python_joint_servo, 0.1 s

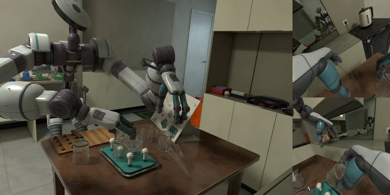R joints 96 42 -74 95 93 -32 27, 794 29 224, -16 67 -72, 89 41 18, 63, tips 21 16 153, 33 99 155, 9 100 155. L joints 84 24 -26 93 32 -99 28, 874 187 310, -2 -6 -100, -100 -1 2, 102, tips 22 3 153, 34 -119 155, 9 -119 155. Torso joints 427. Base. Camera 1494 -330 572, -81 53 -24, 53 85 7
right.servo_j([1.677, 0.726, -1.296, 1.663, 1.626, -0.557, 0.473])
right.gripper.move(0.063)
right.move_thumb(0.021, 0.016, 0.153)
right.move_index(0.033, 0.099, 0.155)
right.move_middle(0.009, 0.100, 0.155)
left.servo_j([1.468, 0.418, -0.458, 1.614, 0.562, -1.727, 0.493])
left.gripper.move(0.102)
left.move_thumb(0.022, 0.003, 0.153)
left.move_index(0.034, -0.119, 0.155)
left.move_middle(0.009, -0.119, 0.155)
torso.move(0.427)
base.move(0.000, 0.000, 0.000)

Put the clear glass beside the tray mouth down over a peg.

right.servo_j([1.784, 0.686, -1.380, 1.716, 1.440, -0.682, 0.548])
right.gripper.move(0.048)
right.move_thumb(0.023, 0.041, 0.149)
right.move_index(0.032, 0.088, 0.154)
right.move_middle(0.009, 0.086, 0.152)
left.servo_j([1.468, 0.419, -0.458, 1.616, 0.561, -1.728, 0.493])
